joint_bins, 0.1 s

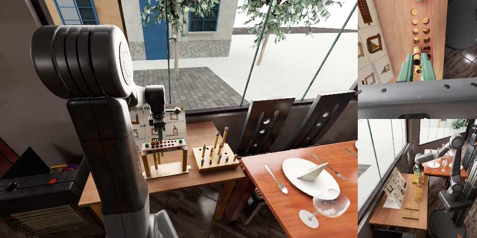R joints 25 21 94 0 65 -94, 406 -233 284, 0 0 -100, -94 35 0, 13. Torso joints 428. Base. Camera -94 -46 766, 70 -41 -59, -51 -86 0

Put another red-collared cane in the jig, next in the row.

128 130 130 128 124 128 20 128 128 128 128
